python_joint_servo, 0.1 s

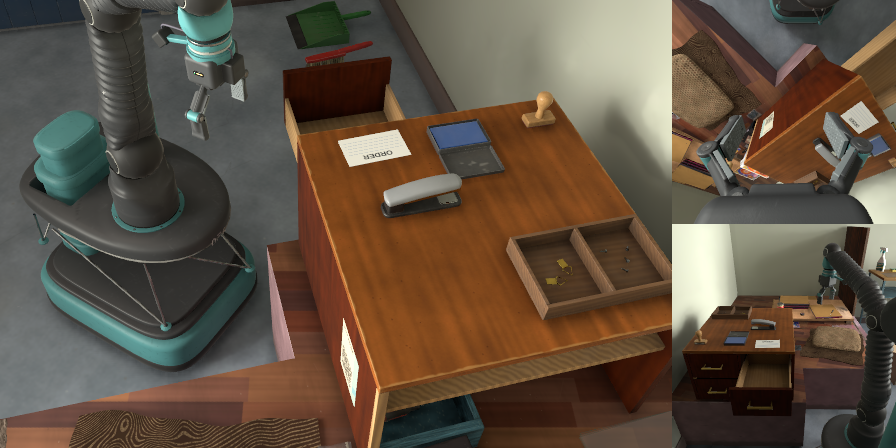R joints 20 4 63 1 113 -22, 442 -132 962, 2 2 -100, -4 100 2, 96. Torso joints 130. Camera 1029 -808 1717, -32 58 -75, 86 51 3
arm.servo_j([0.346, 0.064, 1.092, 0.024, 1.975, -0.376])
arm.gripper.move(0.096)
torso.move(0.130)

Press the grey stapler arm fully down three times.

arm.servo_j([0.289, 0.099, 1.085, 0.079, 1.914, -0.396])
